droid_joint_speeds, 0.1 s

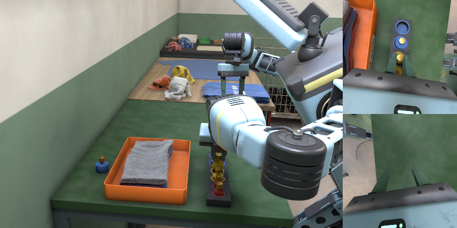R joints 115 64 -57 135 112 -104 145, 345 -246 156, -4 14 -99, 94 34 1, 61. L joints 126 61 -93 133 -79 61 -21, 384 141 74, 0 -49 -87, -100 1 0, 17. Torso joints 337. Base. Camera 395 1073 530, 13 -93 -33, -99 -15 2

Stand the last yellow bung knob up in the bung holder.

[0.00, 0.00, 0.00, 0.00, 0.00, 0.00, 0.00, 0.45, -0.04, 0.01, -0.02, -0.01, -0.04, -0.02, -0.02, 1.00, 0.000, 0.000, 0.000, 0.00]
